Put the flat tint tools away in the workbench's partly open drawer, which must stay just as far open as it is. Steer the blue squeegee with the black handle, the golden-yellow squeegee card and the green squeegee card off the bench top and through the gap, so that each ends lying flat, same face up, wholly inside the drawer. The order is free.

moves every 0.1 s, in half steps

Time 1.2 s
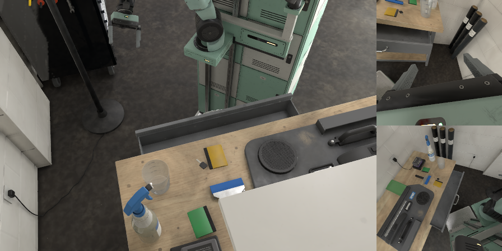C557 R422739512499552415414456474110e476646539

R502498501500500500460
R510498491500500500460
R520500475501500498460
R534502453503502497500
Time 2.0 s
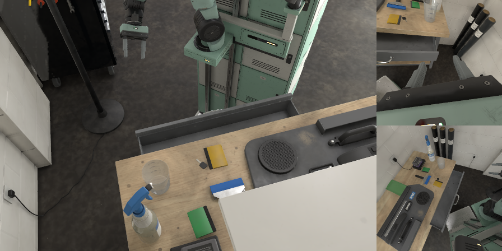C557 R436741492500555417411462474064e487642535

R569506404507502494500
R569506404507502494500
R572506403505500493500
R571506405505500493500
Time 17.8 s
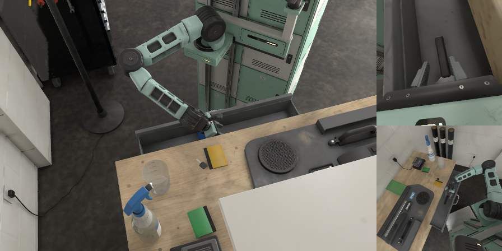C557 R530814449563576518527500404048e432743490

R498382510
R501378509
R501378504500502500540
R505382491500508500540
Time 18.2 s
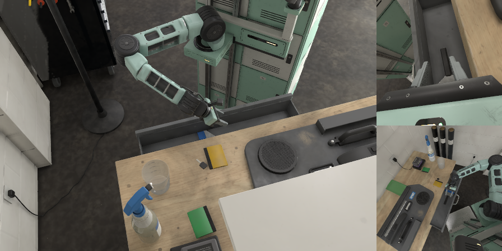C557 R529790450563576517526500403048e430729494

R513390471501516498540
R521414444501526498540
R526438422501536498540
R531458409501542498518
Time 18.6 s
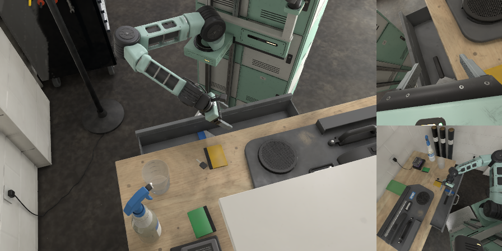C557 R533774438566575504507500400102e432717492

R530468407501542498500e531452467
R526474405499542497500e536450466
R520478405499542497500
R510482403499542497500
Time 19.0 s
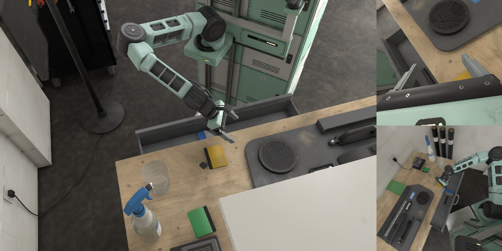C557 R538769419565574486478501402102e439708485

R501486398498544499500
R488492398498544499500
R479494394498544499500
R467498392498542499500
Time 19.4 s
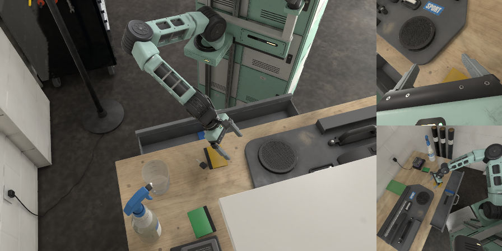C557 R535768398559574467450501413102e446701480

R458500389498542499500e540472472
R445506388498542499500
R438508390497542501500
R431512392497540501500
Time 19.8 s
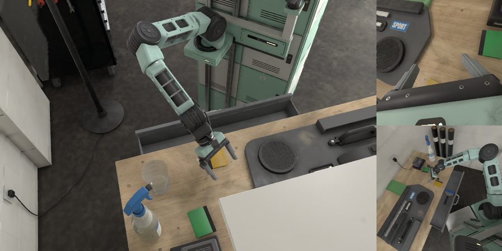C557 R524769376548573451428501430102e453697474

R428514393497538501500
R426516394498538499500
R427518397498538499500
R432524401497536501500
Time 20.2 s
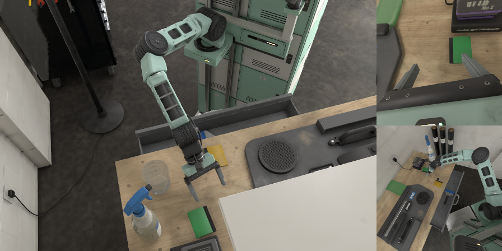C557 R510772354535572440413501451102e460702466

R443534405497532501500e550538450
R463550416497524501500
R482562434499514502500
R496560454499508502500
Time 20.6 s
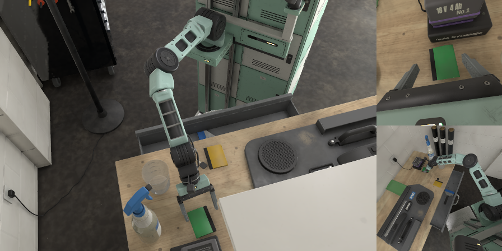C557 R504782338526572436407501463102e469712456

R503544474
R504524489
hold
hold
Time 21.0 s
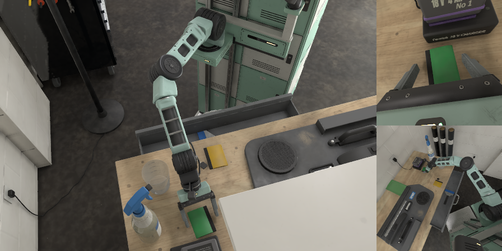C557 R504787336525572435406500465102e472718454

R501500503
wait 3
R499496502
hold
hold
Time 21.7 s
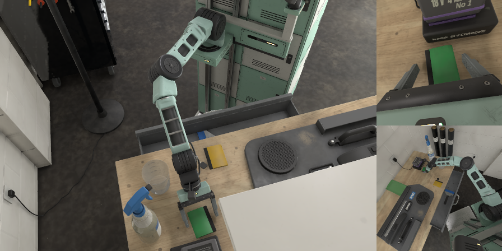C557 R504787336525572435406500465102e471718454

hold
R503506499
R501514496
R502518494
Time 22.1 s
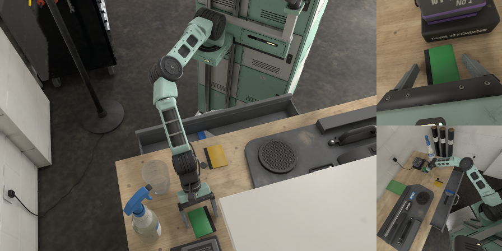C557 R504789335525572435407500465102e472720453

R501514496
R503508499
hold
hold
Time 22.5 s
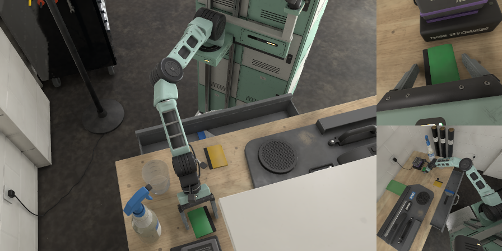C557 R504790335525572435406500465102e472721453

R502502501500500500460
R502502501500500500460
R502502501500500500460
hold
R502502501502500501460
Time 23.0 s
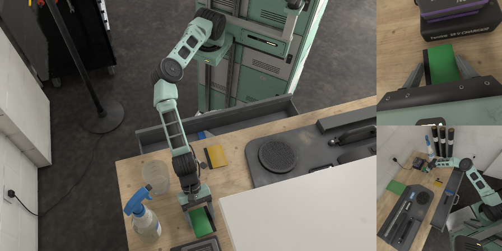C557 R504790335525572435407500464076e472722453

R500502500500500500460
R502502501500500500490
R502502501500500500490
R502502501502500501490
